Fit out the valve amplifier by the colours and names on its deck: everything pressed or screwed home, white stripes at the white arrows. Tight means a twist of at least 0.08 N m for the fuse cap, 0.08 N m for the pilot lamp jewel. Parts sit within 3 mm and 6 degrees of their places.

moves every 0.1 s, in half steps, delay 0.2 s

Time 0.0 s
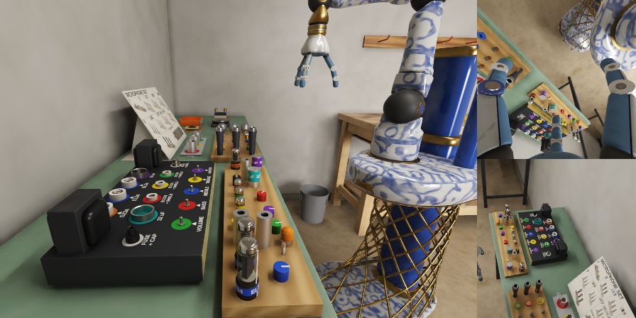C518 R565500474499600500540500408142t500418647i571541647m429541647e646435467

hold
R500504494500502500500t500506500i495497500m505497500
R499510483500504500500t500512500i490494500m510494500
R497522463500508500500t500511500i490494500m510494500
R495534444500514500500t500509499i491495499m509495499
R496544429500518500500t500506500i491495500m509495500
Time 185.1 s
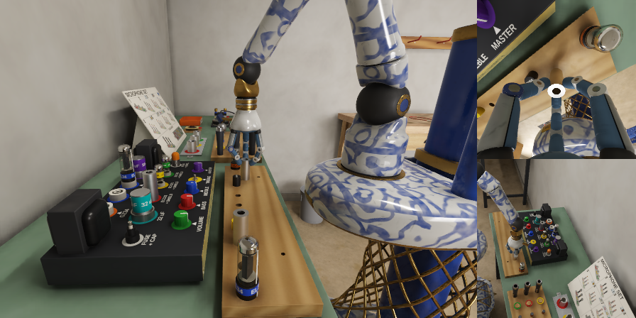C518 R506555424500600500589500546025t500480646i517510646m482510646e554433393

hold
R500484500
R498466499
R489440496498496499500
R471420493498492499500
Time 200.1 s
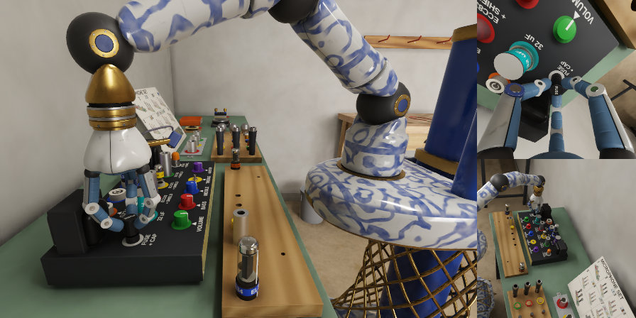C518 R457551337500600500521500402019t500482646i516508646m485509646e524461377

hold
Rt500501500i499500500m500499500
R499500502t500499500i501500500m499500500
Rt500498500i501501500m499501500
Ri501501500m499501500
hold
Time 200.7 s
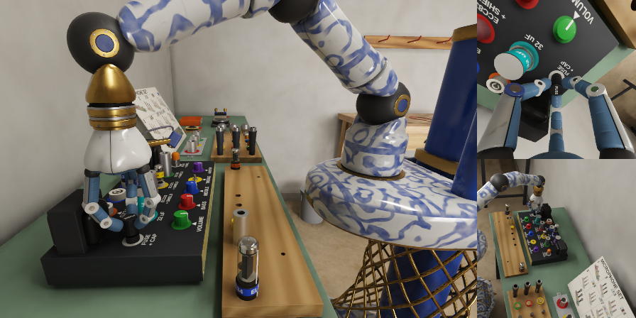C518 R457551338500600500521500402021t500481646i516508647m484509646e524461377

Rm499500500
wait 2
R500486500t500504500i495498500m504498500
R500474500500494500500
R500474500500458500500t500504500i499500499
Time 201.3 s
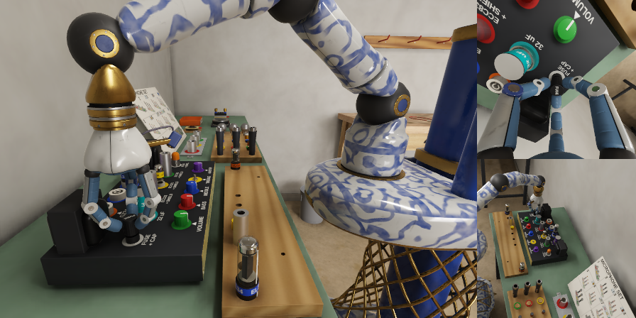C518 R457550338500600500521500402022t500481646i517509647m483509646e524461377

R499484502501420498500t500505498i491495496m507496497
R500492500501402498500t500506497i491495495m508495496
R500498500500400500500i491495496m508496496
R502500501500398500500t500501500i499499500m502499500
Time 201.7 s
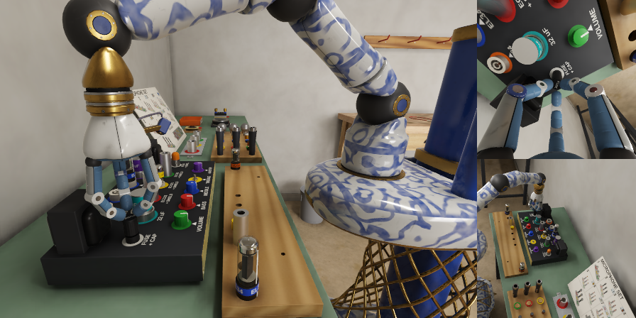C518 R457546338500600500557500418010t500486645i511506645m489506645e524460379

R502500501498398499500t500512493i485491489m516491489
R501500498499398497500t500496503i505503503m495503503
R500500500500398500500t500502500i495498498m505498498
R500500500500398500500t500497502i501502502m499501502
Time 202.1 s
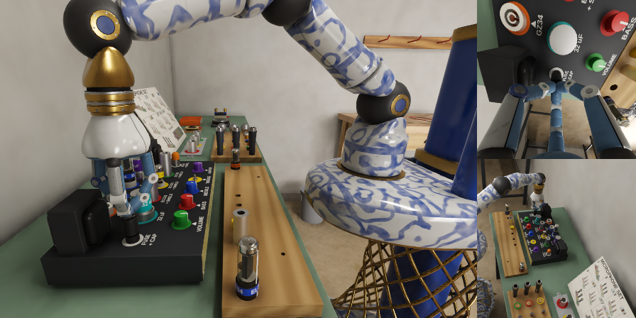C518 R457546338500600500600500490000t500491643i506502643m494503643e521462384

R500500500500406500500t500497502i505504503m495503503
R500508500500442500500
R500516500
hold
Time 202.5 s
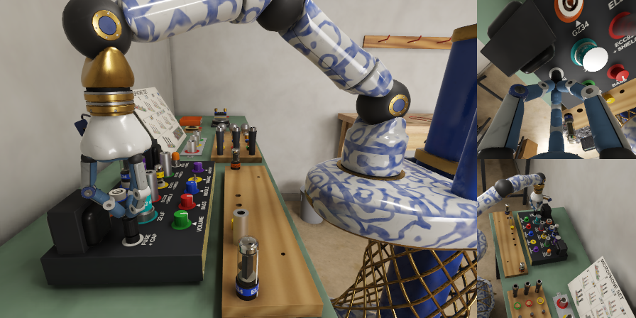C518 R457546338500600500587500549007t500487646i509505645m491505646e519463386

R500508500i501500500
Rm497502502
R499508502500500500500
Rm496503502
Rm495503503
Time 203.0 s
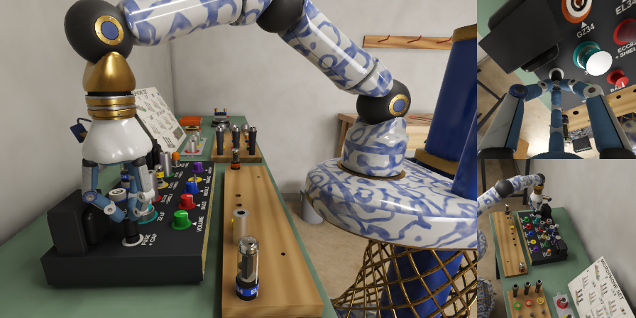C518 R457547338500600500585500553010t500486647i512507646m490505645e519464387

R498508499500510500500m495504503
R500508500500550500500
R499510502500594500500m494504504
R499510502502616501500
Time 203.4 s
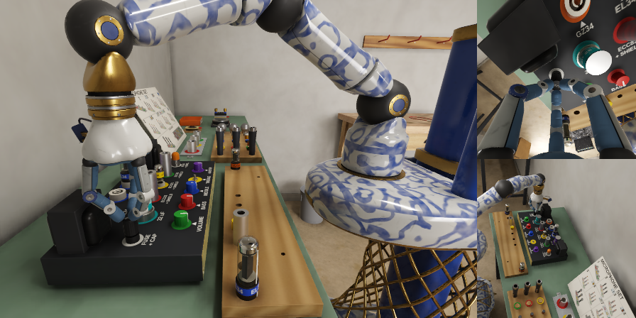C518 R457547338500600499588500547010t500486647i512507646m490506645e519463387

R499510502502620501500
R499510502502620501500m493505505
R499510502500620500500
R497510501500620500500m492505505e512496470
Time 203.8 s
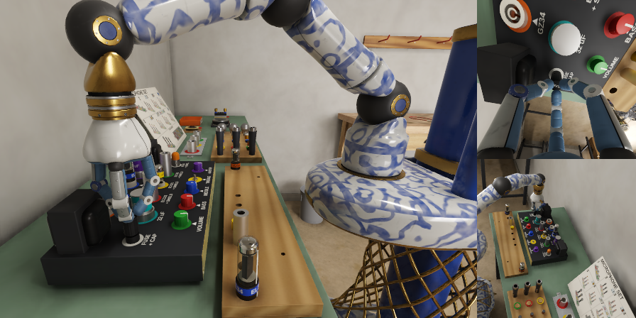C518 R457547338500600499594500466010t500486647i512507646m490506645e521462383

R499510502503620499500m492506505
R500510500503620499500m491505505
R500510500503620499500
R499510502502620501500m490505506
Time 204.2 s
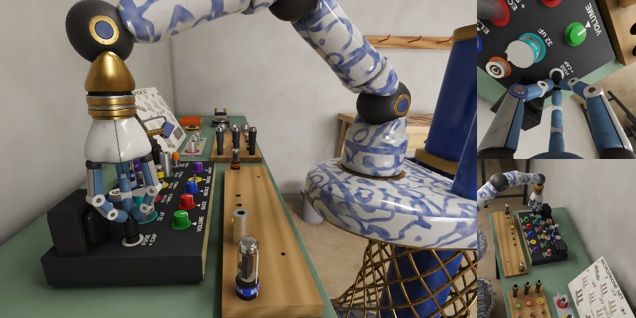C518 R457547338500600499523499403010t500486647i512507646m490507645e525460377

R499512502500622500500m489505506
R500512500500620500500
R500512500501618498500m488505506
R500512500501618498500m487505506
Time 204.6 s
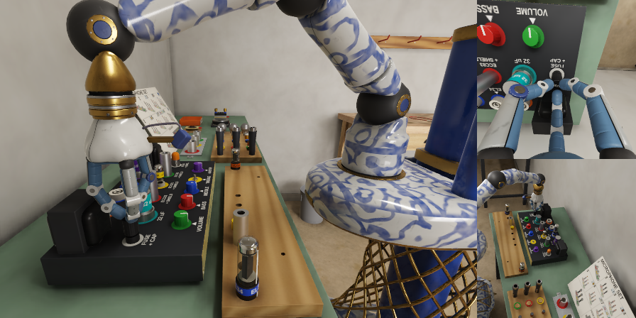C518 R457547338499600499439499421010t500486647i512507646m491507646e527459372

R499512502501622498500
R499512502501622498500m486506506
R499512502500620500500
R499512502500618500500m485506506
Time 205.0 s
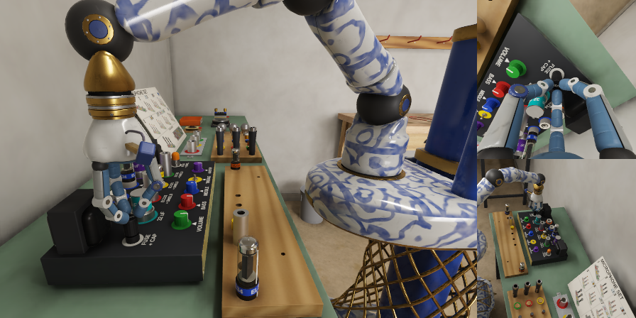C518 R457547338500600500401500486010t500486647i512507646m490507646e529460368

R499512502501622498500
R499512502501620498500m484506506
R499512502500620500500
R499512502502620501500m483507506
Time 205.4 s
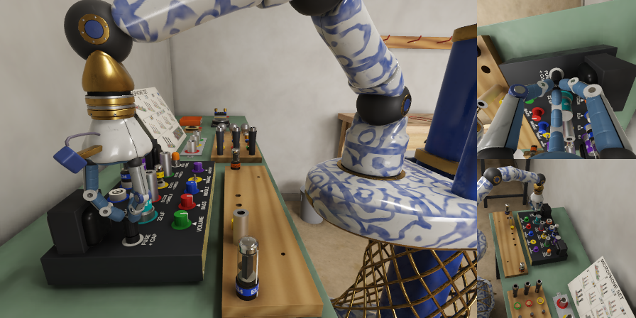C518 R457547338500600500434500575010t500486647i512507646m490506646e531461363

R499512502502620501500m483508507
R502512501500620500500
R502512501500620500500m483509507
R500512500500618500500m483510507e512516470
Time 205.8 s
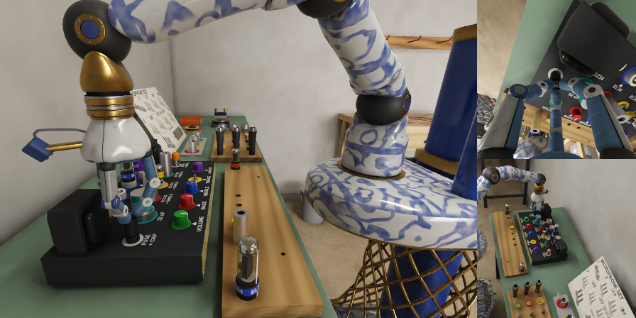C518 R457547338500600500506500600011t500486647i512507646m489505646e532463359

R500512500500618500500
R501512498502616501500
R501512498502610501500m484510506e512520470
R501512498500574500500e511520472
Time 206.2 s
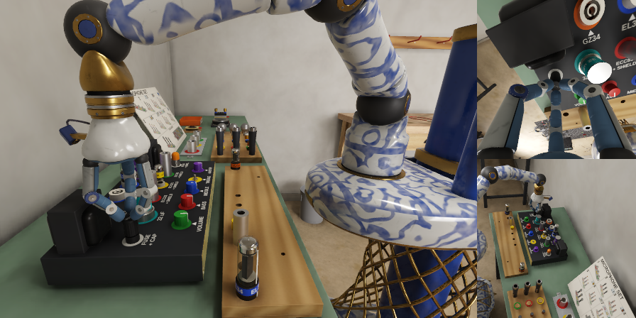C518 R457547338500600500586500551012t500486647i512507646m487506647e534466353

R501512498500532500500
hold
R501512496502502501500m485509506
hold
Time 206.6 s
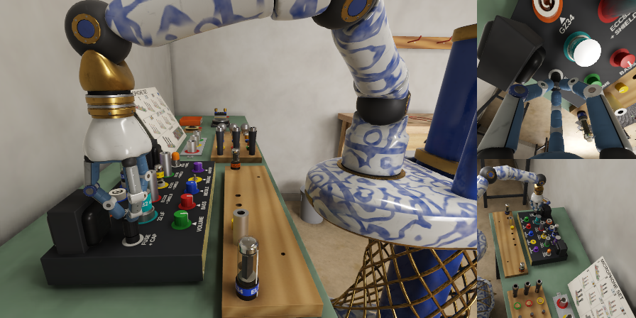C518 R457547338501600499598500521012t500486647i512507646m487507647e535468350

hold
R501504498
R501496498500498500500
R501494496500462500500m486509505
R501492498500414500500m506497497
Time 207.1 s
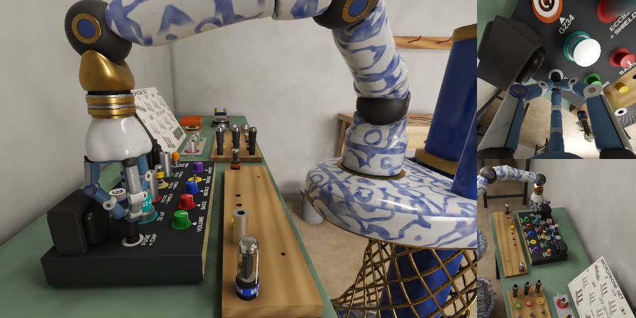C518 R457547338501600500598499521017t500486647i512507646m481510650e536468350

R500496500500390500500m513493495
R500500500500384500500m512493495
R499500502498384499500m507496497e495490515
R500500500498384499500
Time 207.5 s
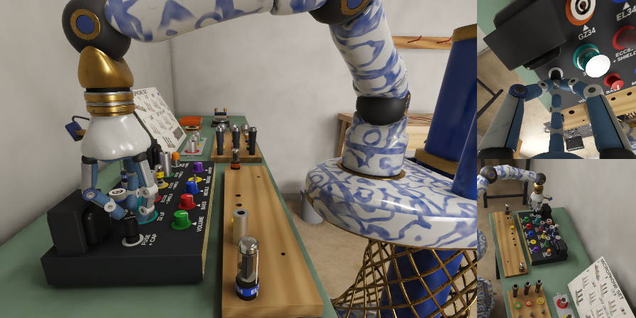C518 R457546338501600500574499568017t500486647i512507646m481511650e535466353

R500500500498382499500
R500498500498384499500
R500500500500382500500
R500500500500382500500
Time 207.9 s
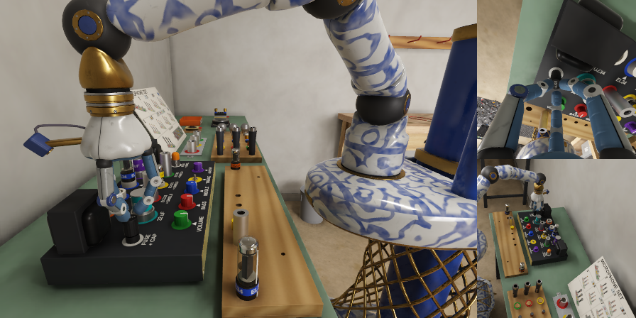C518 R457546338500600500484500599012t500486647i512507646m488507647e533462358

R500500500498384499500
R499500502498382499500
R500500500500382500500
R500500500500384500500
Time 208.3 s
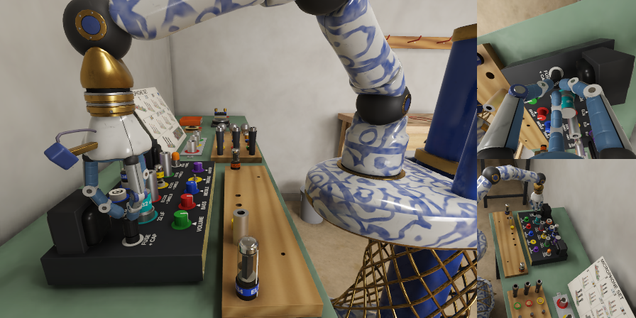C518 R457546338500600500419500559012t500486647i512507646m488507647e532461361

R500500500499382497500
R500500500499382497500
R500500500500384500500e493498515
R502500501500382500500
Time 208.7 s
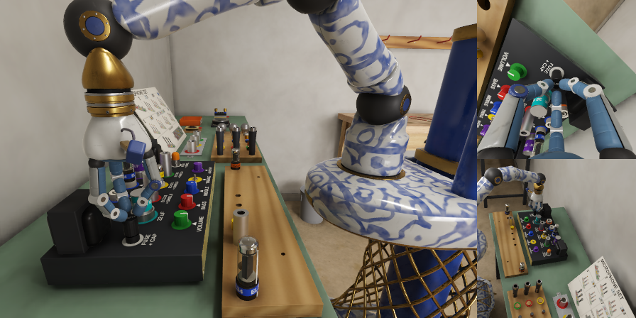C518 R457546338500600500403500475012t500486647i512507646m488507647e530460367

R502500501500382500500
R500498500499384497500
R500498500501382498500
R500500500500382500500
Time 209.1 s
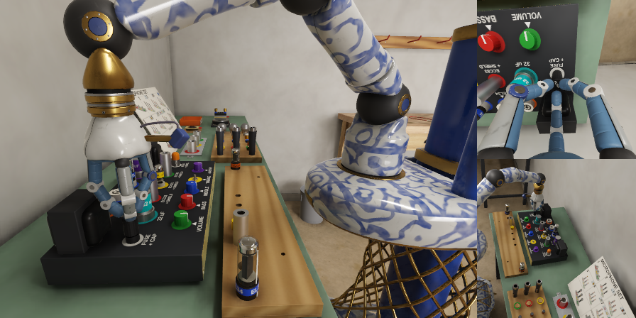C518 R457546338500600500458500409012t500486647i512507646m488507647e528459371

R500500500498384499500
R500500500498382499500
R500500500500382500500
R502500501500384500500
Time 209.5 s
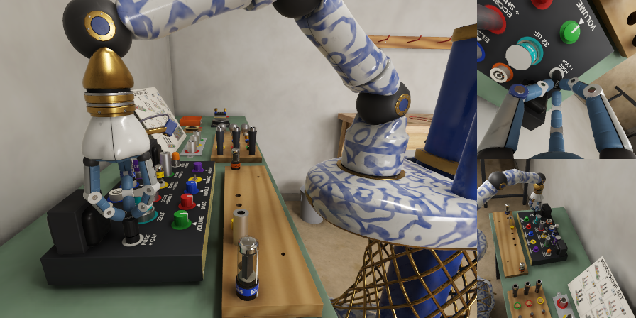C518 R457546338500600500543500410012t500486647i512507646m488507647e525459376

R500500500501384498500
R500500500501384498500
R500500500498384499500
R500500500498386499500
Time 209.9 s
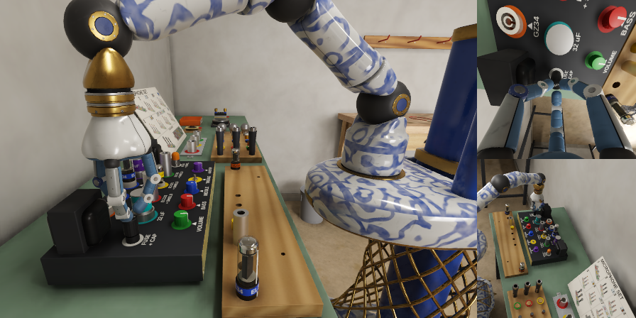C518 R457546338500600500597500477012t500486647i512507646m488507647e522460380

R500508500500422500500
R500518500500470500500
R502514501
R500510500500500500500
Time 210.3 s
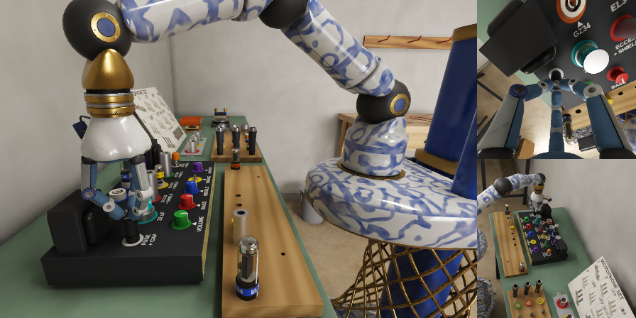C518 R457547338500600500586500551012t500486647i512507646m488507647e520462384

hold
Ri499501501
R499508502500504500500
R499510502500542500500i499501501m499500501
R500512500500588500500
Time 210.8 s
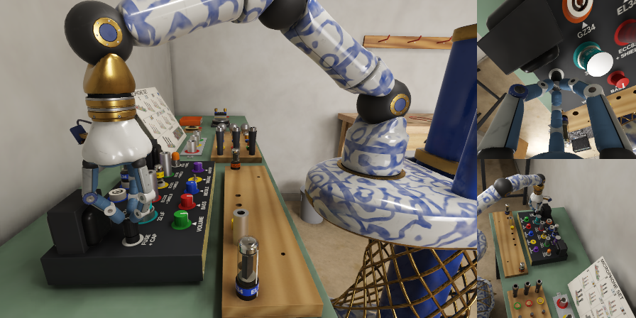C518 R457548338500600500585500553012t500486647i513506646m488507646e520463385

R500512500500614500500
R500512500500620500500i499502501m500500502
R498512499502618501500i500503501
R497512501502618501500
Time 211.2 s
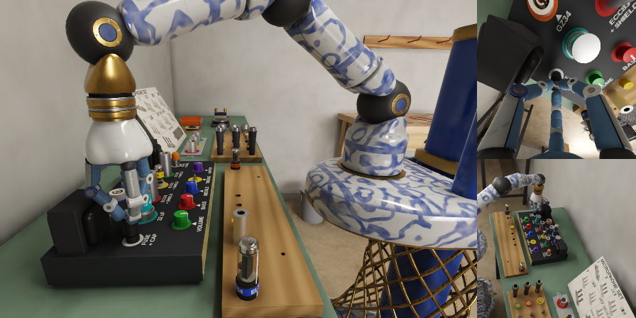C518 R457548338500600499600500503012t500486647i512506646m488507646e521461382

R499512502500622500500i499503501
R499512502500622500500
R499512502503620499500m498500502
R499512502503620499500i499503500m498500501
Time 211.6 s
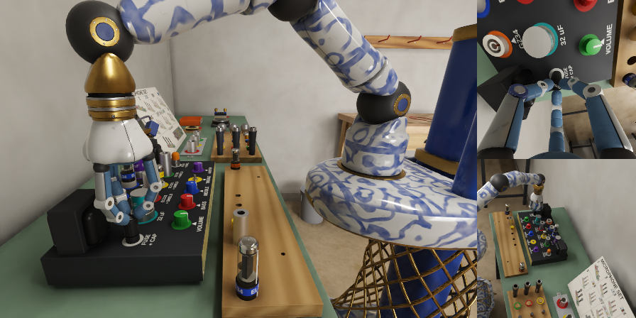C518 R457548337499600499566500424012t500486647i513506647m489507647e524460378

R499514502500620500500
R499514502500622500500i499503500
R499512502503620499500
R499512502503622499500
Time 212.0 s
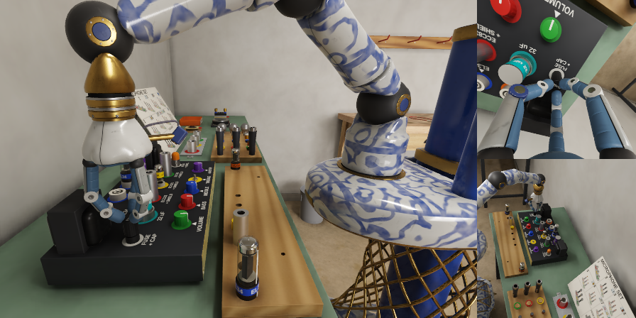C518 R457548338499600499483499401012t500486647i513507647m488507646e526459373

R499512502501620498500i498503501
R499512502500620500500e510508470
R499512502502620501500
R499512502503620499500m497501502
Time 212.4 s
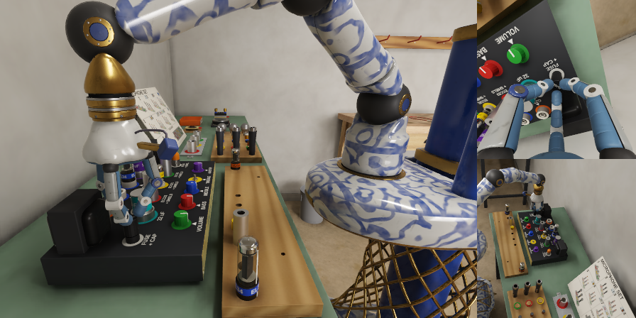C518 R457548338500600499413500450012t500486647i513507646m489507646e528460369

R499512502501620498500
R499512502500620500500
R499512502502620501500
R499512502503620499500
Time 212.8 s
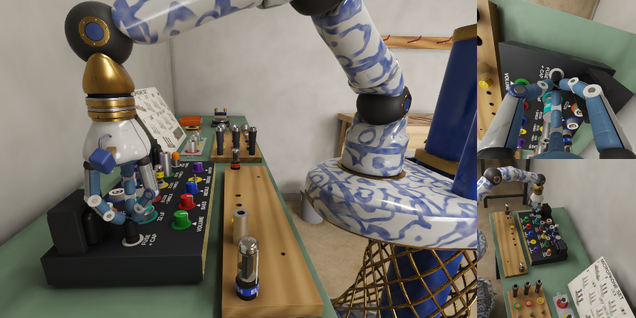C518 R457548338500600500407500536012t500486647i512507647m488506646e531461363

R499512502500620500500
R499512502500620500500i498504501
R499512502500622500500i499504501m498503502
R499512502502620501500
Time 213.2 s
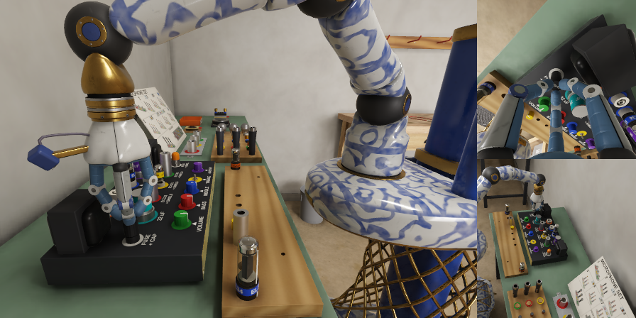C518 R457548338500600500468500595012t500486647i512506647m488506646e533462359

R500512500502620501500
R497510501500620500500m498504502e507522473
R497510501500620500500
R497510501502618501500
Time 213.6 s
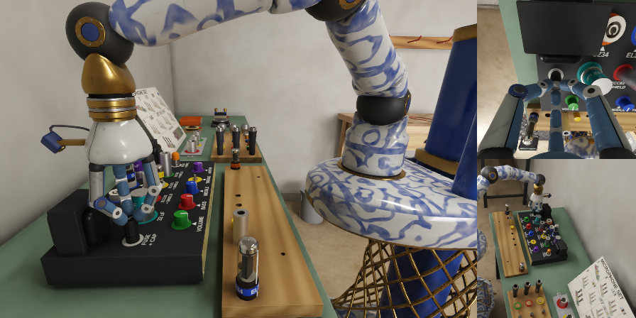C518 R457548338500600500554500584012t500486647i511508647m488506646e534465354

R497510501502580501500i500500499m497503502
R497510501502532501500i501500499
Ri501499499
Rt500501500i501498500
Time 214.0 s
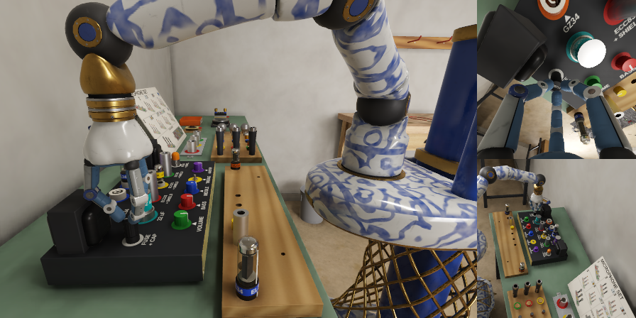C518 R457548338500600500597500524013t500486647i511510647m488508646e536468350

R499510502500502500500i501498500
R499502502i500498500m497501503
R499492502500500500500
R497492501500462500500
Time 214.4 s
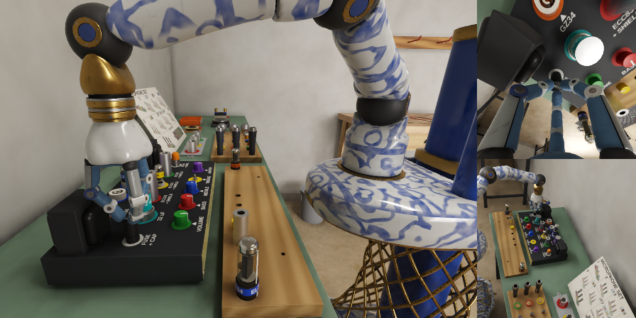C518 R457548338500600499598500521013t500487647i512508647m488508647e536468350

R500494500500414500500t500499500m499500500
R500498500500390500500m502498498
R500500500500384500500
R500498500500382500500e496488513
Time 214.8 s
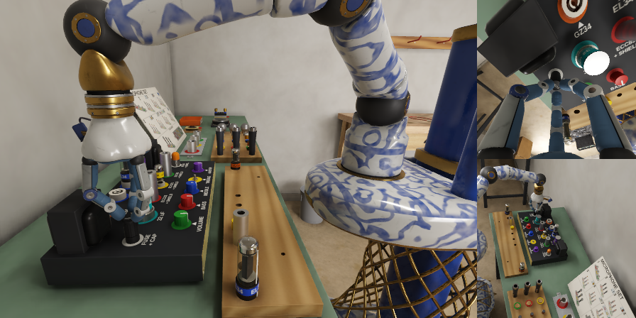C518 R457547338501600500581499559014t500487647i512507646m486509648e535467352

R500498500498384499500
R500500500498382499500
R500500500498382499500
R500500500498382499500m501500500
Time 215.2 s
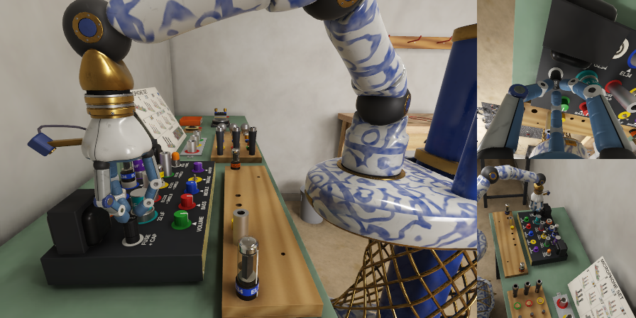C518 R457547338500600500506500600013t500486647i512507646m487507647e534464355

R500498500498382499500
R500498500500384500500
R500500500500384500500
R500500500498384499500
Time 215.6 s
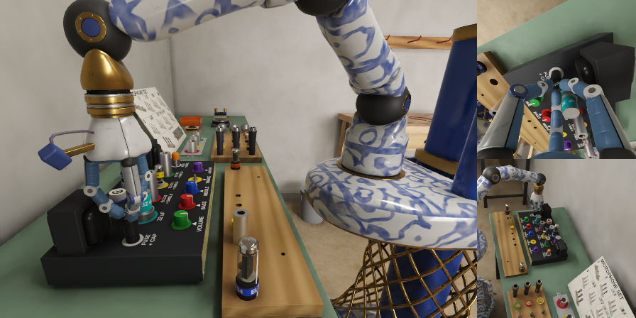C518 R457547338500600500419500559012t500486647i512507646m488507647e532461362

R500500500498382499500e492496518
R500500500500382500500
R503500499501382498500
R502500501501384498500
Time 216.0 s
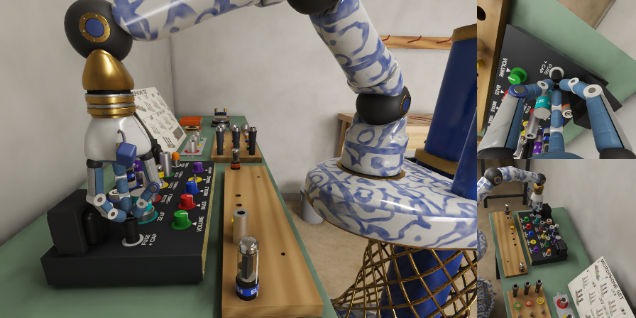C518 R457547338500600500401500486012t500486647i512507646m488507647e530460365

R499500502498384499500
R500500500498384499500
R500498500500382500500
R500498500500382500500
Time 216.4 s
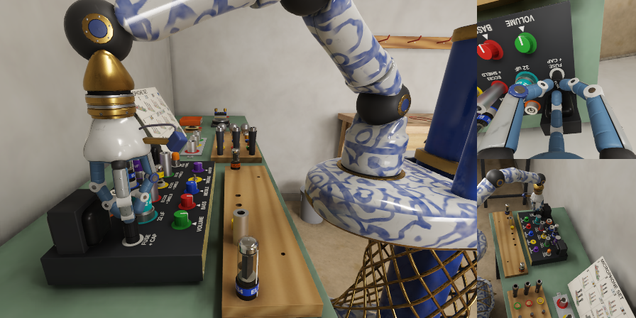C518 R457547338500600500457500410012t500486647i512507646m488507647e527459371

R500500500501382498500
R500500500501384498500
R500500500498384499500
R500500500498384499500e493502516
